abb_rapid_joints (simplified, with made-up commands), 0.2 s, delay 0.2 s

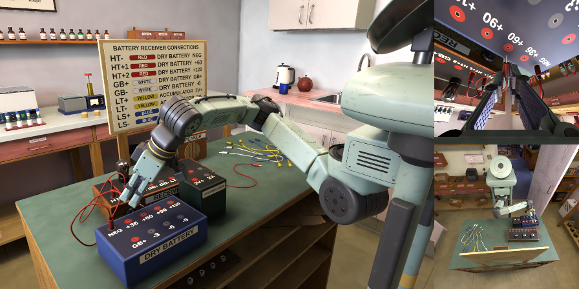R joints 17 108 -71 118 84 -86 66, 604 356 124, 45 30 -84, -61 79 -4, 10. Torso joints 607. Base. Camera 22 622 482, 68 -64 -35, -68 -73 1
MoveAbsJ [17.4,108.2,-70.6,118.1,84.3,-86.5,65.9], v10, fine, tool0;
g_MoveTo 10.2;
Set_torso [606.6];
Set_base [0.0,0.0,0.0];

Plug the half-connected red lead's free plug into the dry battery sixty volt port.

MoveAbsJ [19.3,106.6,-72.1,129.2,68.1,-86.4,82.5], v300, fine, tool0;
g_MoveTo 8.2;
